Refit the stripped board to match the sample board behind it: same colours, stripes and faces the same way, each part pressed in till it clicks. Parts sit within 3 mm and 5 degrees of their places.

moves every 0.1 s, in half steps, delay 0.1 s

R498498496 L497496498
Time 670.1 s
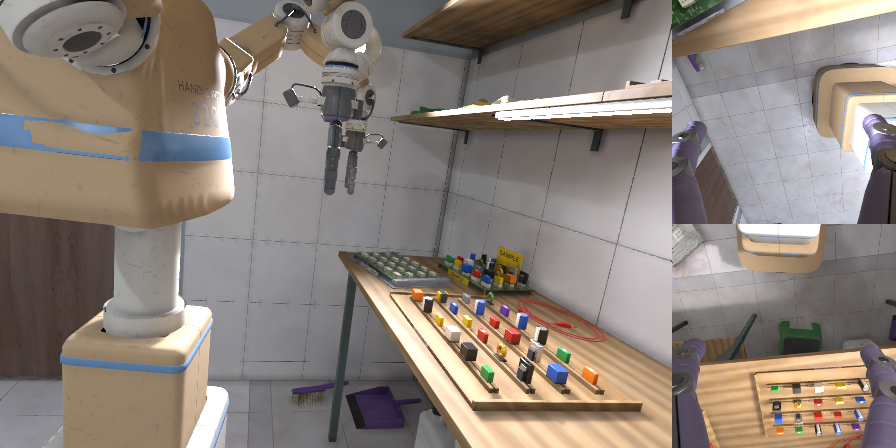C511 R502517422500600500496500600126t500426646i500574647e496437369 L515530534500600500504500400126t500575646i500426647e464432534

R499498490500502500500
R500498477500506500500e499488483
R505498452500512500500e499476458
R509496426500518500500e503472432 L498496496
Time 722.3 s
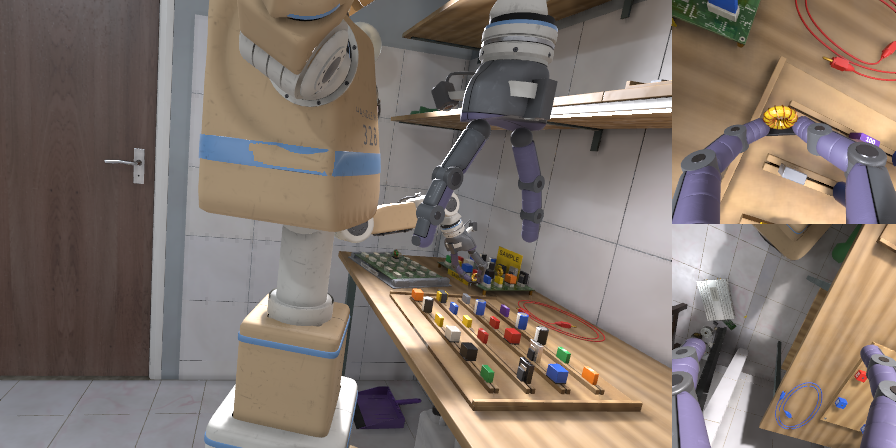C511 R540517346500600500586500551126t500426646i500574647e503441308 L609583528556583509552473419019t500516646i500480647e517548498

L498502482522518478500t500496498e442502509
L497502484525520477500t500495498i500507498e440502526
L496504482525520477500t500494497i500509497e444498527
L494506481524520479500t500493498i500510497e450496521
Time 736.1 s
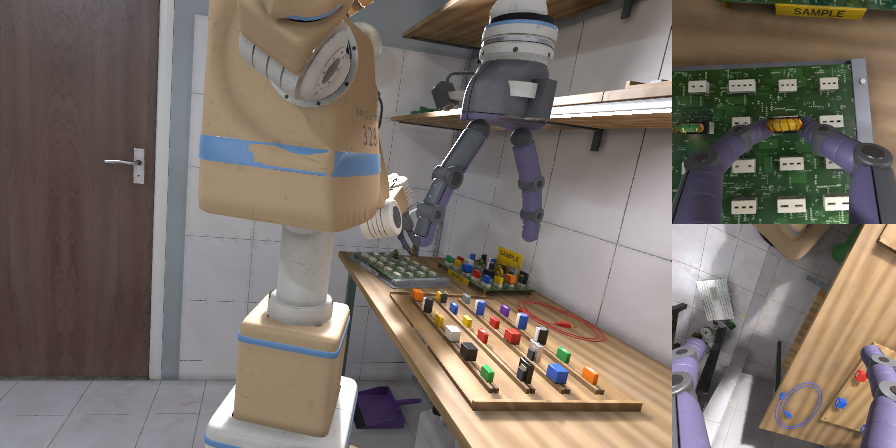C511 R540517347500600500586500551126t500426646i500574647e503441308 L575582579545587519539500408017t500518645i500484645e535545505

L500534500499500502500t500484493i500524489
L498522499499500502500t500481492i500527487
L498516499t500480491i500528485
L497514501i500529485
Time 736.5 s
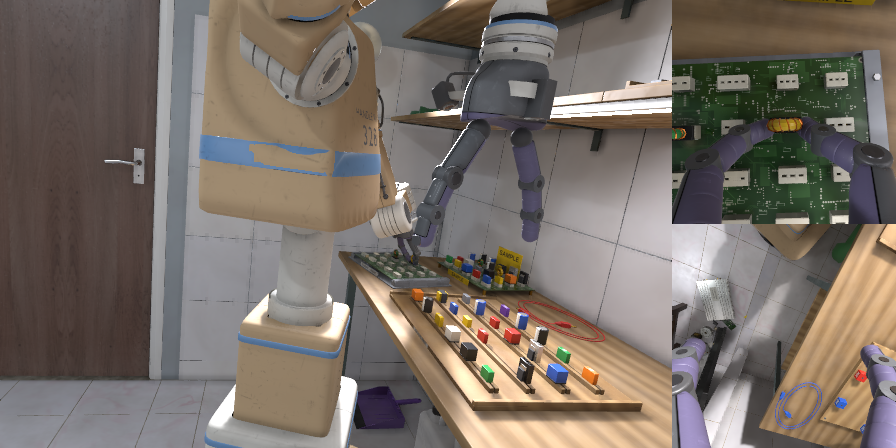C511 R540517347500600500586500551126t500426646i500574647e503441308 L575589579545588519539500408016t500518645i500485645e541542504

L497512501t500480491
L498510499t500479490i500530484
L500506500t500480491i500529485
Lt500484493i500524489
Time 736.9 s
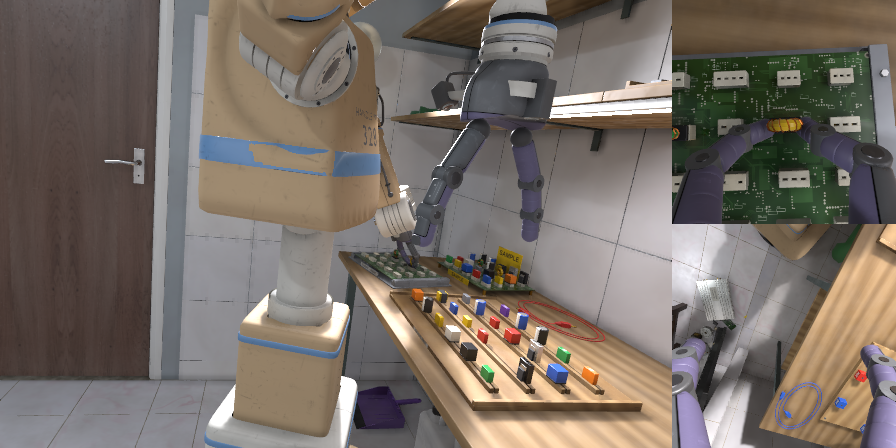C511 R540517347500600500586500551126t500426646i500574647e503441308 L575591579545587519539500408016t500518645i500485645e544541503

Lt500481492i500527487
Lt500479490i500530484
Lt500476489i500533482
L500508500
L502514501
L502518501t500477489
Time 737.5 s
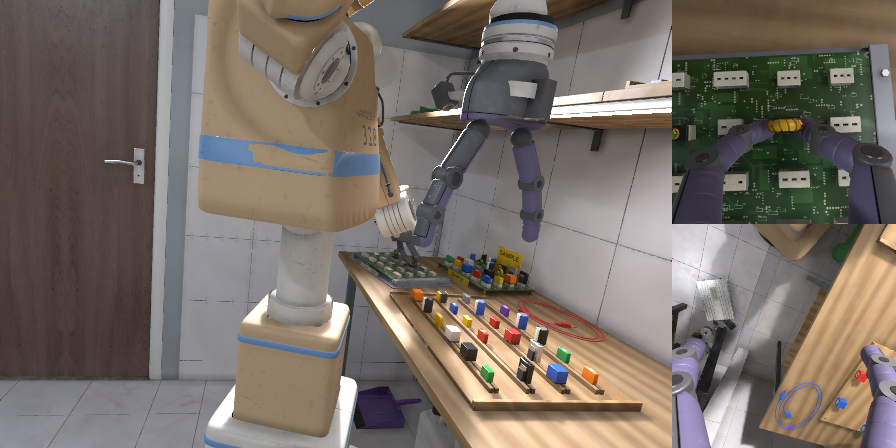C511 R540517346500600500586500551126t500426646i500574647e503441308 L575591579544587519539500408016t500517645i500485645e544541503

L502522501
L502522501
L502520501
L500508500
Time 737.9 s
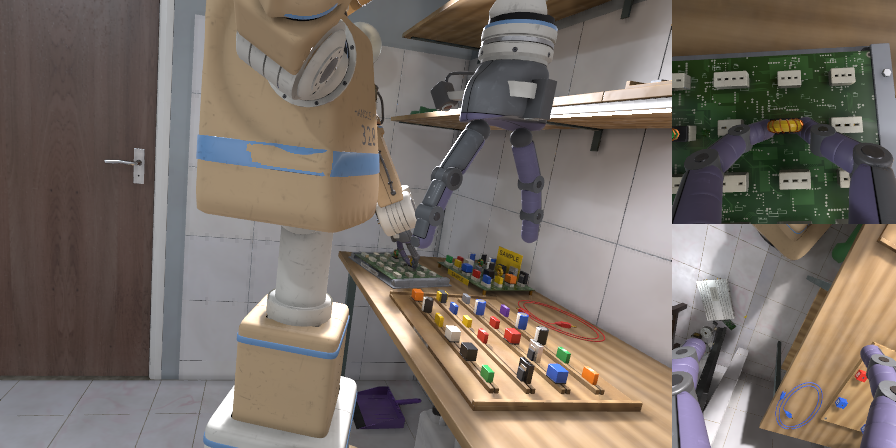C511 R540517346500600500586500551126t500426646i500574647e504441308 L575591579545587520539501408016t500517645i500485644e546540503

L498494499
L498492499
L498492499
hold
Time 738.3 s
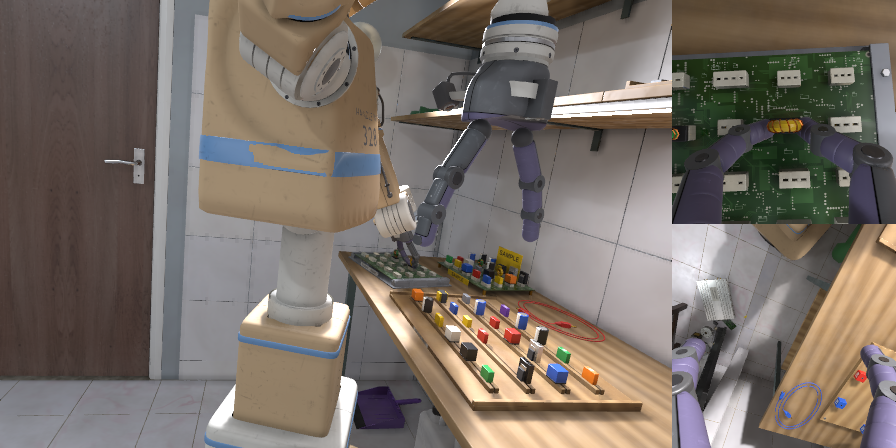C511 R540517347500600500586500551126t500426646i500574647e503441308 L575591579544588519539500408016t500517645i500485645e543541503

hold
Lt500482493i500526488
Lt500494498i500509497
Lt500501500i500499500
Lt500503500i500497500
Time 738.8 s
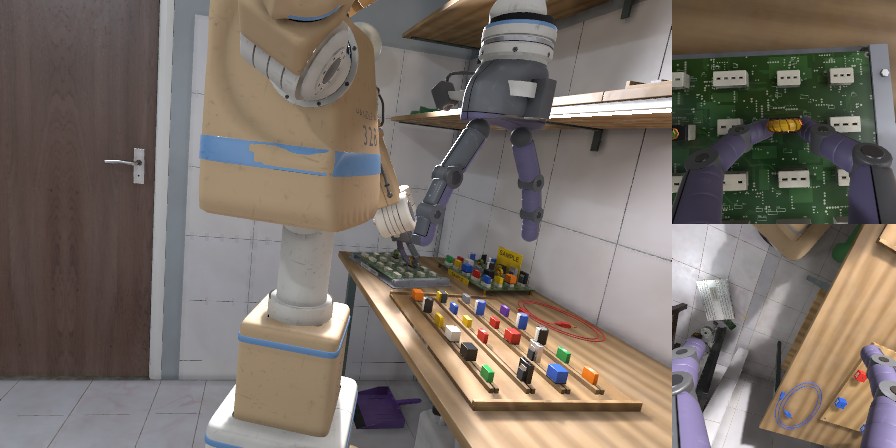C511 R540517347500600500586500551126t500426646i500574647e503441308 L575591579544588519539500408017t500518645i500484645e543541503

Lt500505500i500496500
Lt500506500i500494500
Lt500506500i500493500
Lt500503500i500495501
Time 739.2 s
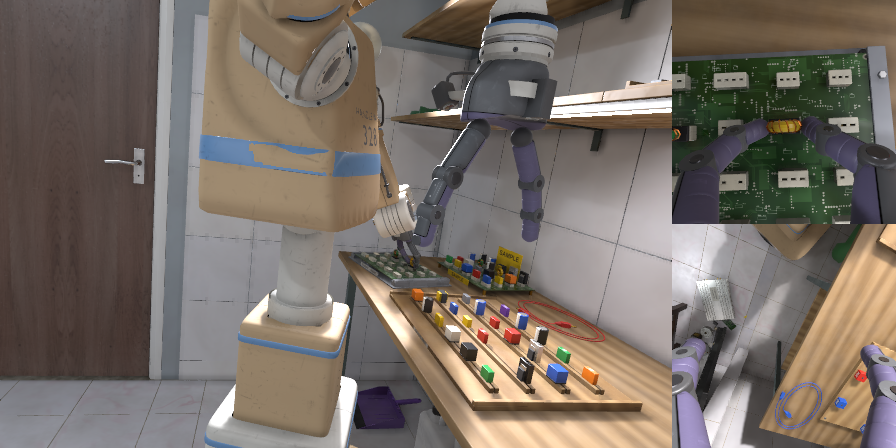C511 R540517347500600500586500551126t500426646i500574647e503441308 L575590579544588519539500408027t500523646i500479646e543541503

L497498501
L497486501
L497472501
L498452499
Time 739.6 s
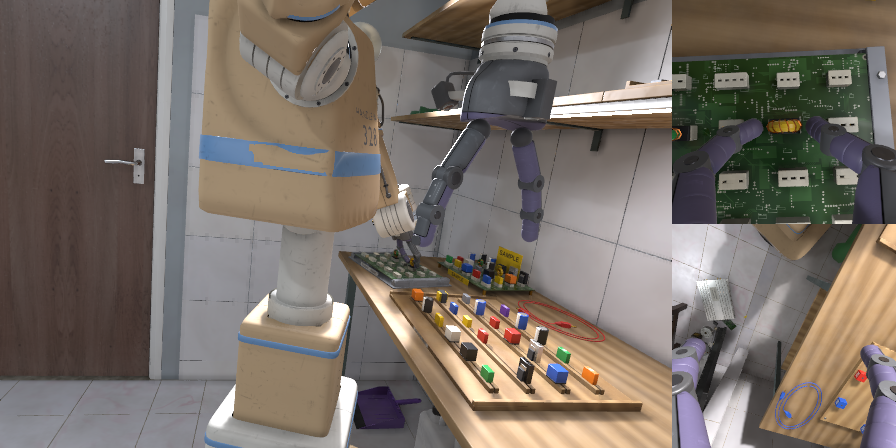C511 R540517347500600500586500551126t500426646i500574647e503441308 L575589579544588519539500408035t500526646i500474647e542542503

L502438494t500501500i500499500
L512446479
L522462461498504499500
L536478439499506497500
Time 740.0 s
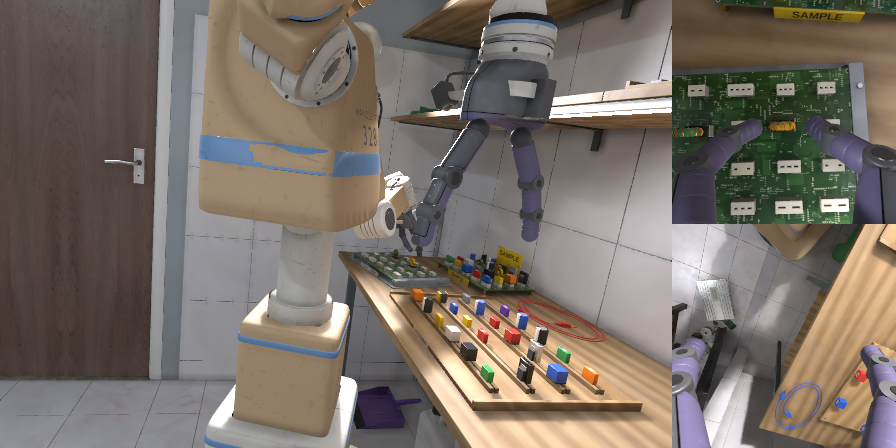C511 R540517347500600500586500551126t500426646i500574647e503441308 L576579577544588519539501408036t500527646i500474647e531546507

L549488422499508497500
L554492413501508498500
L553494408501508498500
L550494405499508496500
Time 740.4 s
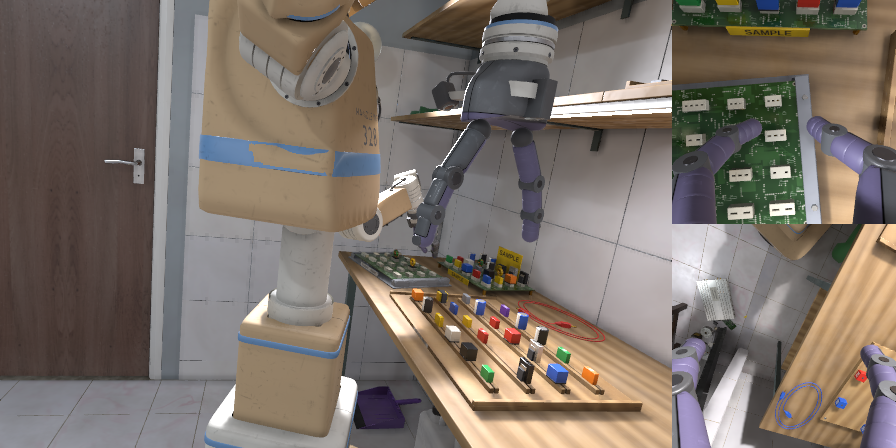C511 R540517347500600500586500551126t500426646i500574647e503441308 L586576562545588518535501406037t500527646i500473647e521548506

L548496405499508496500
L544496403499508497500
L541496402499510497500
L535498400497510497500
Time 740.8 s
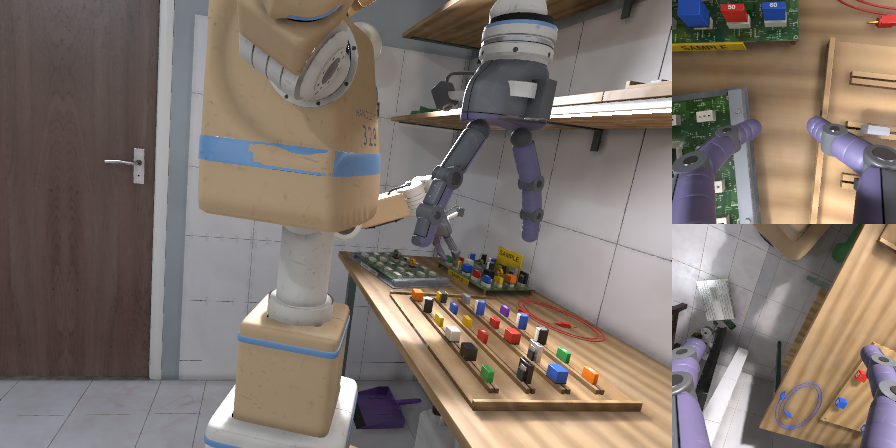C511 R540517346500600500586500551126t500426646i500574647e503441308 L596576542546587516531501405037t500527646i500473647e511549515

L533500395497510497500
L526500395497508497500
L522502395499508497500
L518502394499508497500
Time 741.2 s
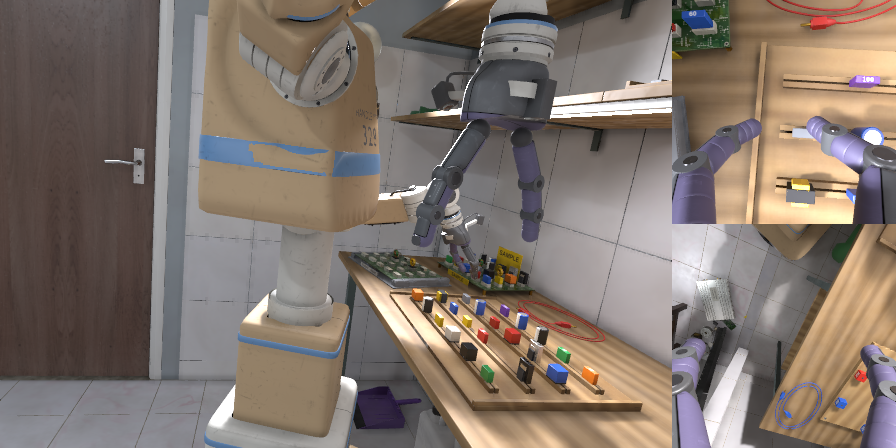C511 R540517347500600500586500551126t500426646i500574647e503441308 L603577520548587513525501403037t500527646i500473647e514546531

L514502395499510497500
L511504396496510499500
L510504400496508499500
L506502411498506499500
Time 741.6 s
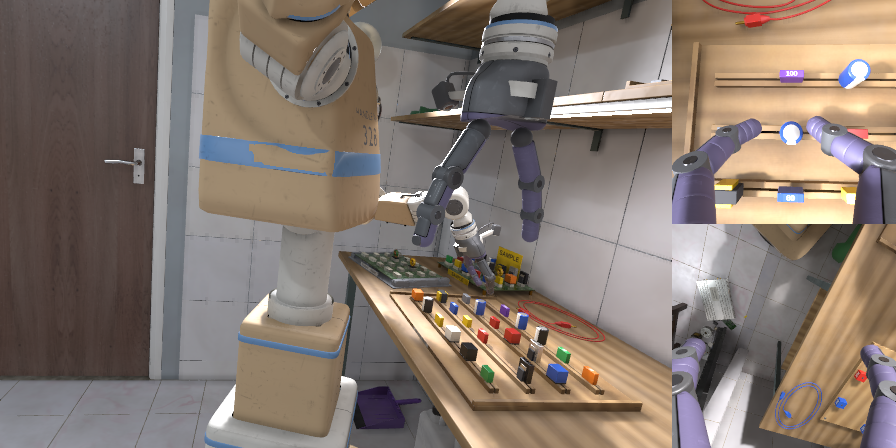C511 R540517347500600500586500551126t500426646i500574647e503441308 L606579498550586511520501402037t500527646i500473647e530541537

L504502427499506497500
L502500452
L500498468498504499500
L498498487
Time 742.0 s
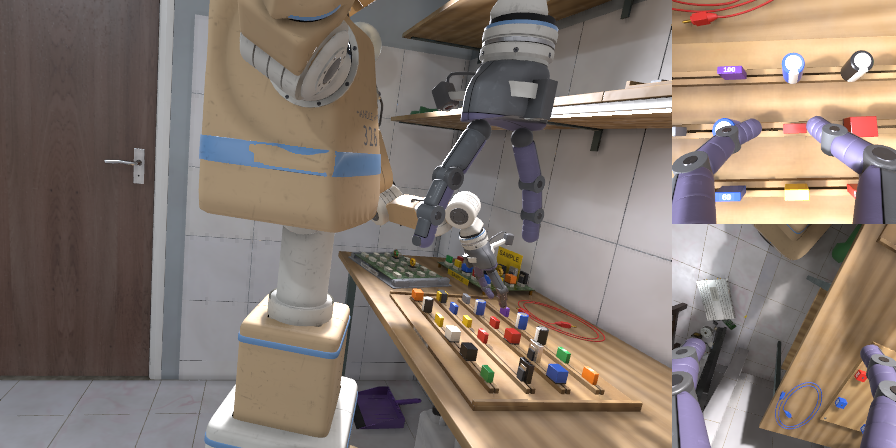C511 R540517346500600500586500551126t500426646i500574647e503441308 L607580483551585509517500401037t500527646i500473647e540539532

hold
hold
hold
L499508502t500498500i500504499
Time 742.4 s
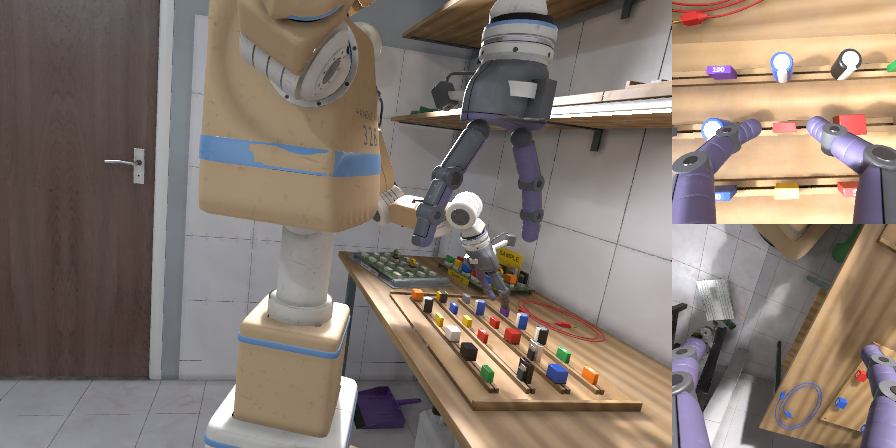C511 R540517346500600500586500551126t500426646i500574647e503441308 L607580481551586508515500401037t500527646i500473647e541539531

L499524502t500492499i500512497
L499540502t500497500i500505499
L497550503t500501501i500498501
L497544503
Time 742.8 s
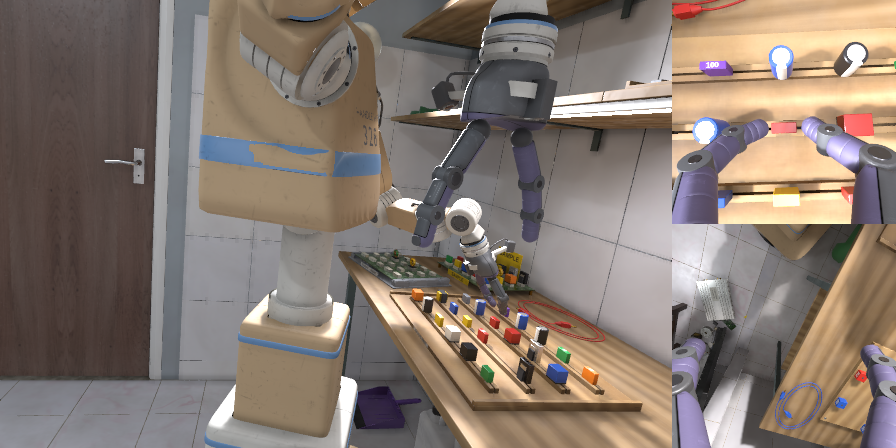C511 R540517346500600500586500551126t500426646i500574647e503441308 L607585481551586508515500401025t500522645i500481645e538541529

L497526501
L497510501
hold
hold
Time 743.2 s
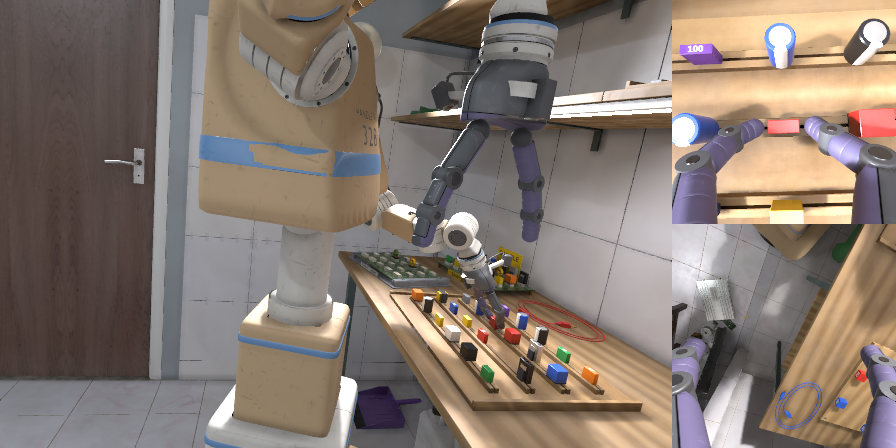C511 R540517346500600500586500551126t500426646i500574647e503441308 L607592481551586508515500401034t500526646i500475647e535542528

L499498502t500494500i500505500
hold
Lt500494500i500505500
Lt500495500i500505500
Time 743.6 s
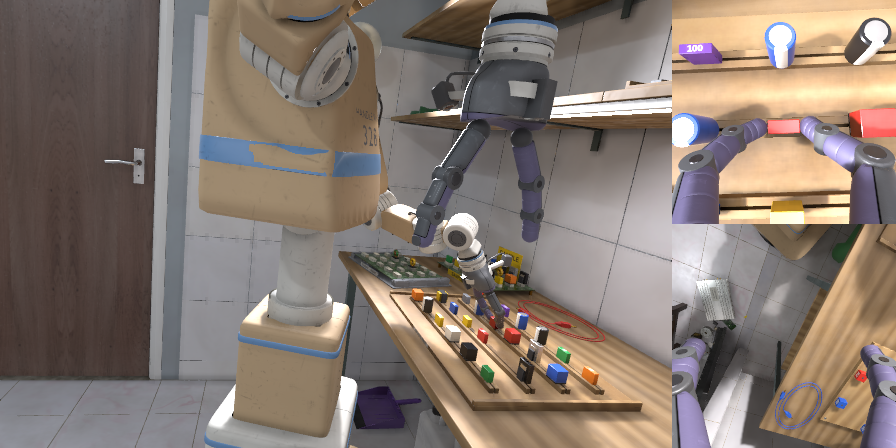C511 R540517346500600500586500551126t500426646i500574647e503441308 L607592481551586508515500401025t500521646i500479647e535542528

Lt500498499i500501499
Lt500489495i500516494
Lt500479490i500530485
Lt500473487i500538479
L497496501i500538479
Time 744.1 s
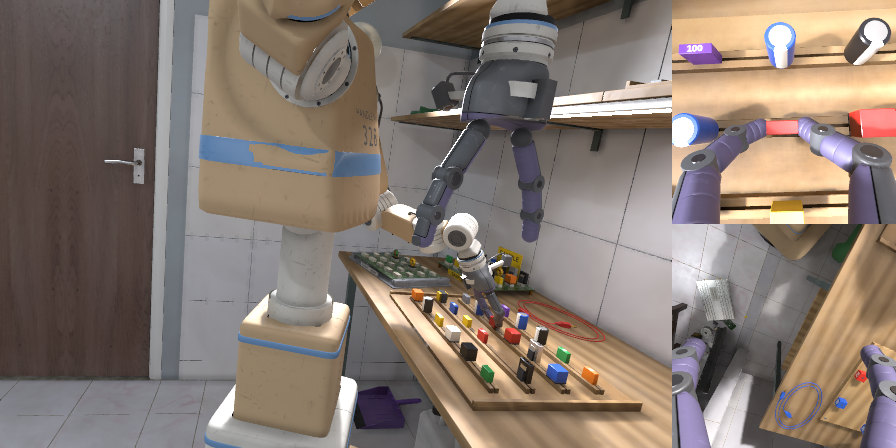C511 R540517346500600500586500551126t500426646i500574647e503441308 L607592481551586508515500401020t500517645i500481646e535542528

L497484501
L499468502t500475487i500538479
L499446504
L497430508
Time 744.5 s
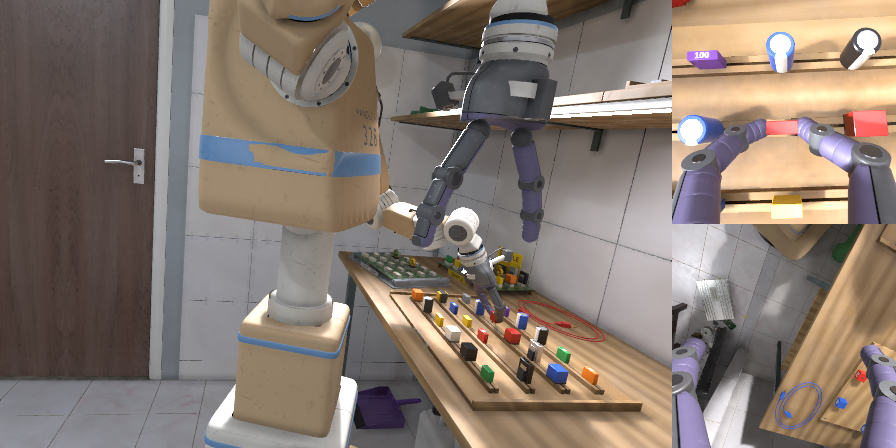C511 R540517346500600500586500551126t500426646i500574647e503441308 L607588481551586508515500401019t500517645i500481646e537542529

L495436526500498500500
L494454547
L490474577499496502500
L489486598500494500500
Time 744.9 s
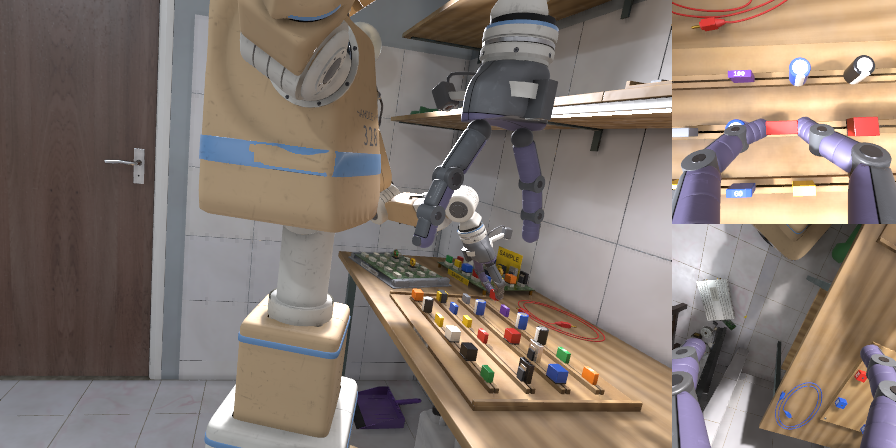C511 R540517346500600500586500551126t500426646i500574647e503441308 L607576488551586508516499401019t500517645i500481646e539539534

L488492608500494500500
L486492614500494500500
L482494612503494499500
L482494612503494499500
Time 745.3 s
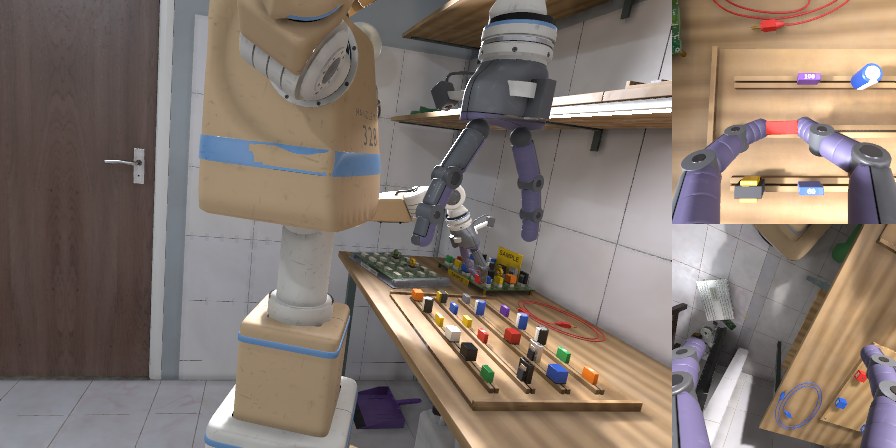C511 R540517347500600500586500551126t500426646i500574647e503441308 L604575510550586509520498402019t500517645i500481646e522543536

L479496615503492499500
L472498615503492499500
L466498615504492499500
L460500613504492499500
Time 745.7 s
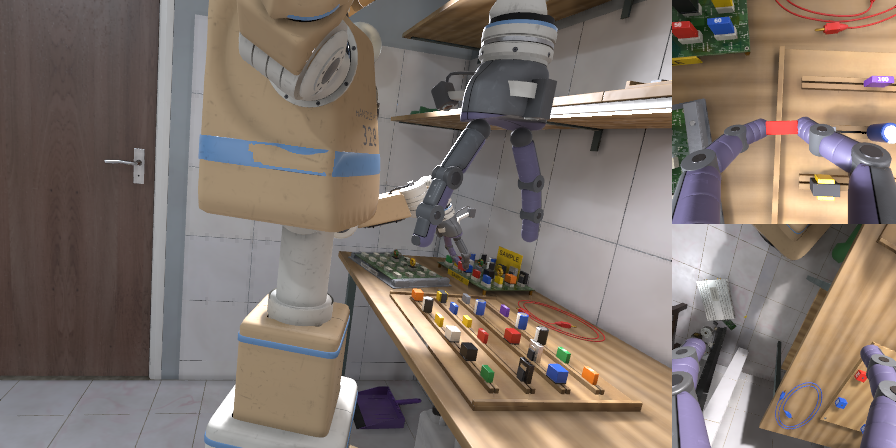C511 R540517347500600500586500551126t500426646i500574647e503441308 L599574534550586510523498403019t500517645i500481646e511549517

L457500610504492501500
L452502608502492501500
L447502604502494501500
L440504598501494503500
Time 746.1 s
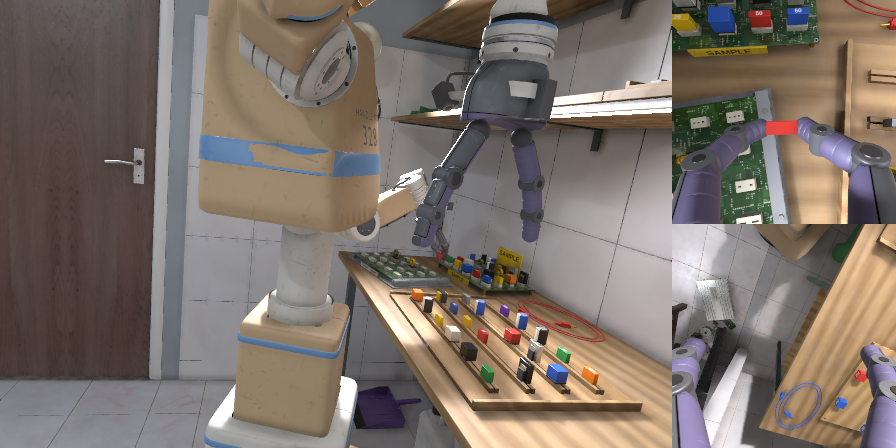C511 R540517347500600500586500551126t500426646i500574647e503441308 L589574556550585513528499404019t500517645i500481646e520548503

L436504598501492503500
L433504595502492501500
L428504591502494501500
L427502587501494503500
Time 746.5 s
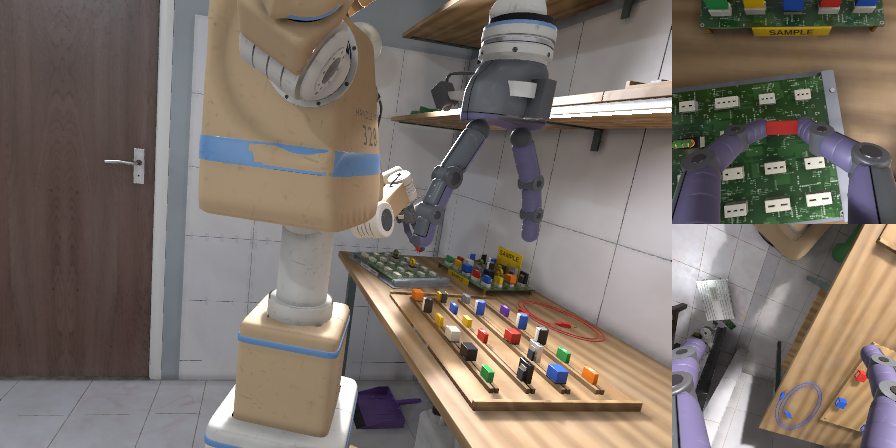C511 R540517347500600500586500551126t500426646i500574647e503441308 L576574576550585516532499405019t500517645i500481646e530546508

L423502586501494503500
L423504581499494502500
L420504578499494502500
L420504576501494503500
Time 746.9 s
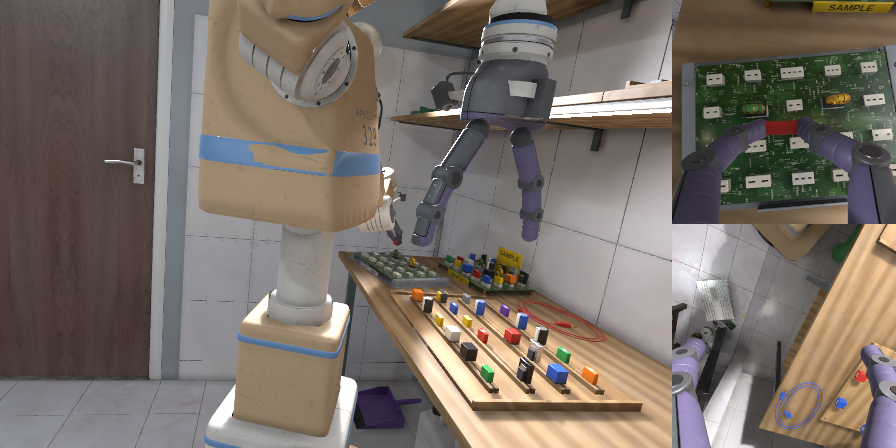C511 R540517347500600500586500551126t500426646i500574647e503441308 L560576594549586518535499406019t500517645i500481646e534544521

L428502566502494501500
L441502554
L458500536499496502500
L473498522
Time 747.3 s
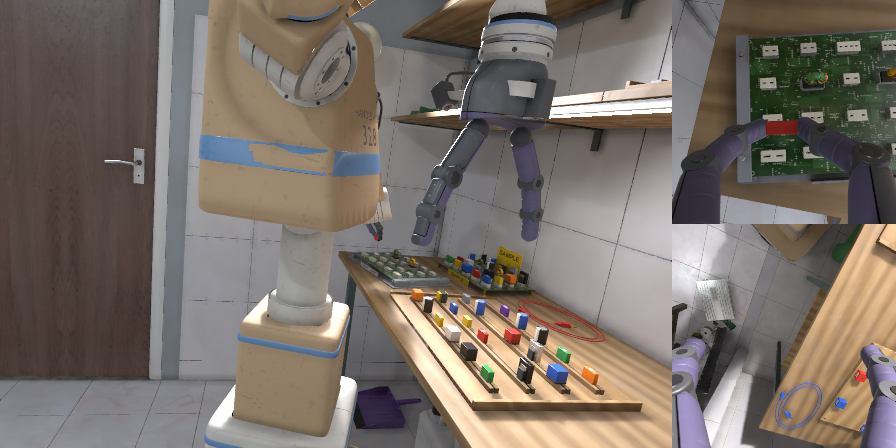C511 R540517347500600500586500551126t500426646i500574647e503441308 L546577607548585519538499408019t500517645i500481646e533541534

L486498510
hold
L498498499502500501500
hold
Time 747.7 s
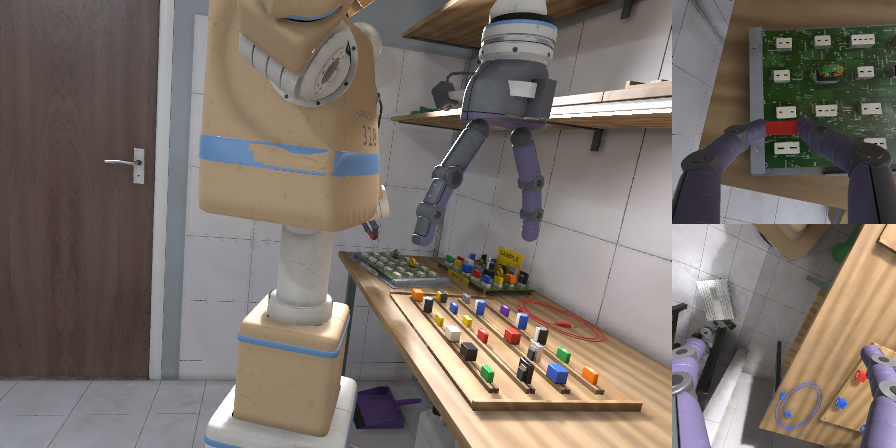C511 R540517347500600500586500551126t500426646i500574647e503441308 L544577609547586520539499408019t500517645i500481646e532540537

hold
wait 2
L499498497
hold
hold
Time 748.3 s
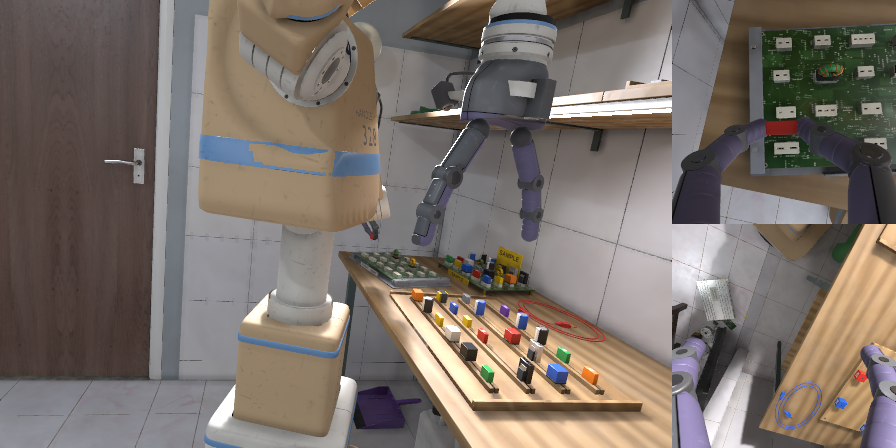C511 R540517347500600500586500551126t500426646i500574647e503441308 L544577609547586520539500408019t500517645i500481646e532540537

L496496499
hold
hold
L506500502
L516504503
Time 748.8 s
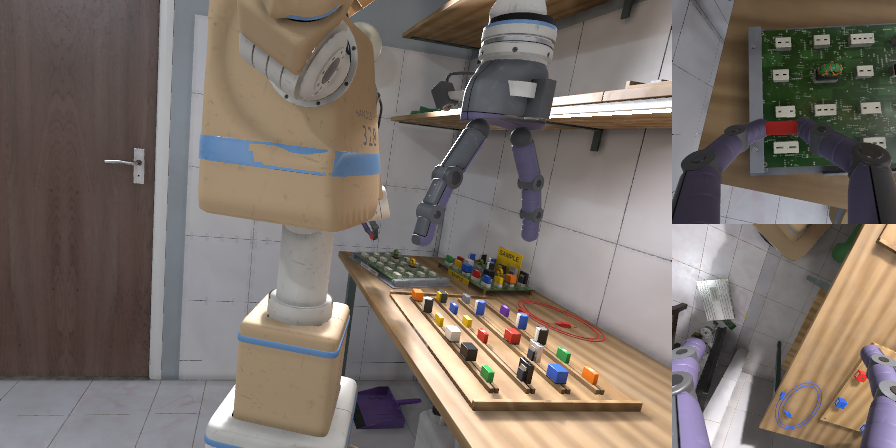C511 R540517347500600500586500551126t500426646i500574647e503441308 L544577608547586520539500408019t500517645i500481646e532540536

L523512506
L523522508500498500500
L513532505
L504538501
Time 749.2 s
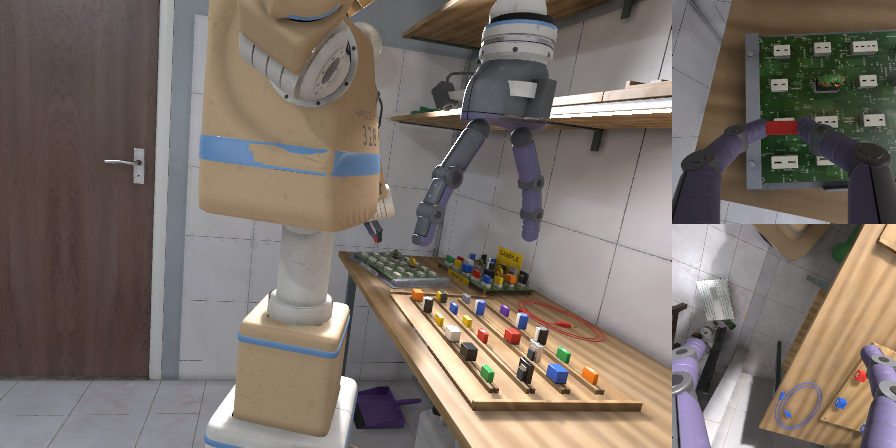C511 R540517347500600500586500551126t500426646i500574647e503441308 L548580610547586520539500408019t500517645i500481646e536539537

L500530500
L498520499
L498514499
L499512497
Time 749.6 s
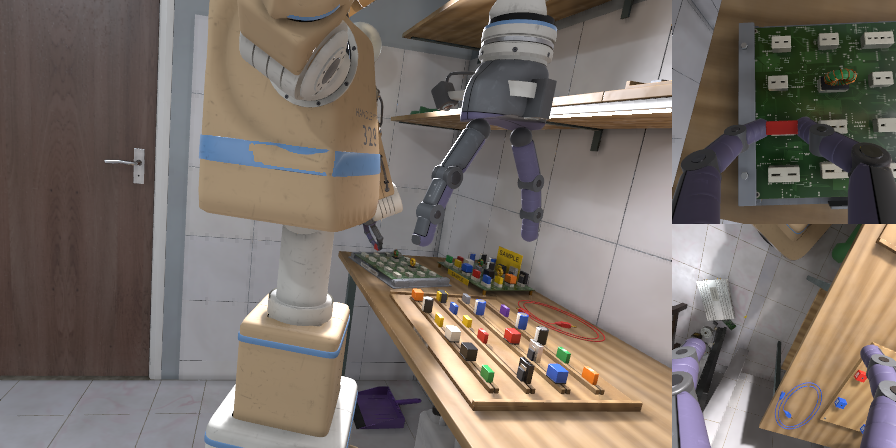C511 R540517347500600500586500551126t500426646i500574647e503441308 L549587610547586520540500408019t500517645i500481646e540537537

L498512499
L498510499
hold
hold
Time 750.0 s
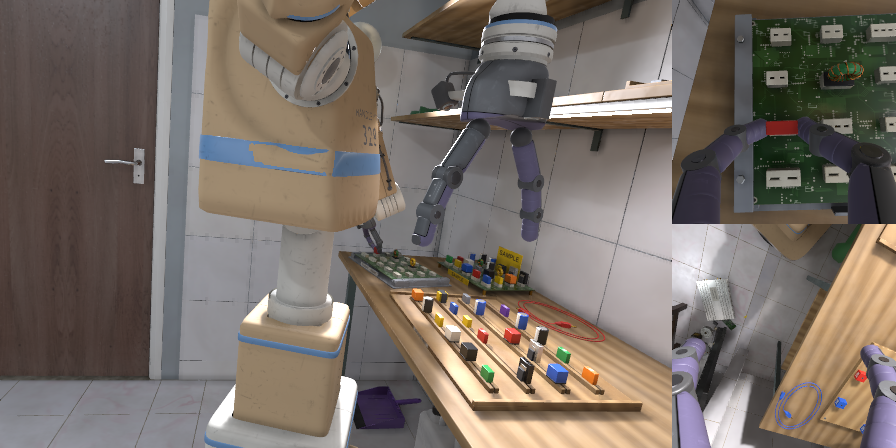C511 R540517347500600500586500551126t500426646i500574647e503441308 L549590610547586520540500408019t500517645i500481646e541537537

Lt500476488i500539478
hold
L498502499
L500508500
L502514501
L502520501
